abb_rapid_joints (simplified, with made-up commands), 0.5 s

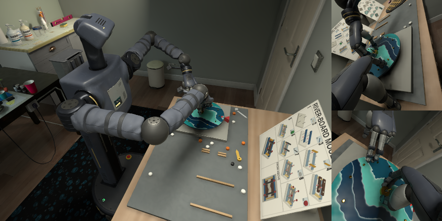R joints 92 3 -95 79 97 -49 -8, 505 178 70, 0 0 -100, 14 99 0, 19, tips 15 30 124, 24 62 125, 7 65 125, -10 43 56, -22 42 51. L joints 37 96 -47 125 116 -42 -42, 402 300 64, 7 -9 -99, -52 85 -11, 96, tips 15 12 123, 24 -106 124, 6 -105 126, -10 -40 66, -21 -39 60. Torso joints 641. Base. Camera 609 -623 742, -28 72 -64, 95 32 -5
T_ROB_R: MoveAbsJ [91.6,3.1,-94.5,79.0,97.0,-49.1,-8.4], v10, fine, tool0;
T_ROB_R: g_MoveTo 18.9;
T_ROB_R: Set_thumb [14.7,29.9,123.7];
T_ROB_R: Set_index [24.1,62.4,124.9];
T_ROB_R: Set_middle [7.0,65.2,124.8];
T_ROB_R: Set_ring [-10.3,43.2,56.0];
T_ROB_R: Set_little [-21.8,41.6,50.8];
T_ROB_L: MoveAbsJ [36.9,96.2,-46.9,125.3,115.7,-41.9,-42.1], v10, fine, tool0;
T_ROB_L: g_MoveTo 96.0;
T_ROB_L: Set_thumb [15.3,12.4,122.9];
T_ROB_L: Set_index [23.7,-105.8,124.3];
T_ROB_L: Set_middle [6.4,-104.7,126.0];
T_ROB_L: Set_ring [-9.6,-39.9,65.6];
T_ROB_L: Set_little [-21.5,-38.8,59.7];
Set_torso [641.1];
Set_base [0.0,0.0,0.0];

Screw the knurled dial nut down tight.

T_ROB_R: MoveAbsJ [91.5,3.0,-94.5,78.8,97.0,-49.1,-8.4], v10, fine, tool0;
T_ROB_R: g_MoveTo 23.9;
T_ROB_R: Set_thumb [14.6,26.5,123.9];
T_ROB_R: Set_index [24.2,65.3,125.1];
T_ROB_R: Set_middle [7.2,68.2,125.2];
T_ROB_R: Set_ring [-10.6,42.7,55.6];
T_ROB_R: Set_little [-21.4,41.6,50.7];
T_ROB_L: MoveAbsJ [36.4,95.5,-47.0,125.1,114.3,-42.0,-41.4], v10, fine, tool0;
T_ROB_L: Set_thumb [15.2,11.7,123.5];
T_ROB_L: Set_index [23.6,-105.7,124.6];
T_ROB_L: Set_middle [7.4,-104.9,125.7];
T_ROB_L: Set_ring [-9.7,-39.9,65.5];
T_ROB_L: Set_little [-21.3,-38.7,59.7];
